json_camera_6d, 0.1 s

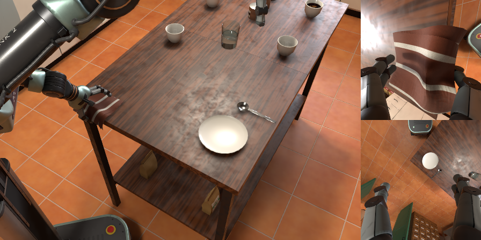R 137 -250 687, 1 65 76, -21 -74 64, 126, tips 0 -75 146, 12 74 147, -12 74 147. L -316 -51 1299, 40 27 87, -50 87 -4, 105, tips 0 62 146, 12 -61 147, -12 -60 146. Camera 951, -1 -65 -76
{"right": {"position": [0.137, -0.250, 0.687], "rotation": [-0.977, 0.166, -0.132, -0.212, -0.738, 0.640], "gripper": 0.126, "thumb": [0.000, -0.075, 0.146], "index": [0.012, 0.074, 0.147], "middle": [-0.012, 0.074, 0.147]}, "left": {"position": [-0.316, -0.051, 1.299], "rotation": [0.769, 0.420, -0.482, -0.500, 0.865, -0.044], "gripper": 0.105, "thumb": [0.000, 0.062, 0.146], "index": [0.012, -0.061, 0.147], "middle": [-0.012, -0.060, 0.146]}}

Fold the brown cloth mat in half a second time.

{"right": {"position": [0.137, -0.249, 0.687], "rotation": [-0.977, 0.167, -0.130, -0.212, -0.739, 0.640], "gripper": 0.126, "thumb": [0.000, -0.075, 0.146], "index": [0.012, 0.074, 0.147], "middle": [-0.012, 0.074, 0.147]}, "left": {"position": [-0.319, -0.055, 1.289], "rotation": [0.769, 0.421, -0.481, -0.500, 0.865, -0.043], "gripper": 0.098, "thumb": [0.000, 0.059, 0.146], "index": [0.012, -0.056, 0.147], "middle": [-0.012, -0.055, 0.146]}}
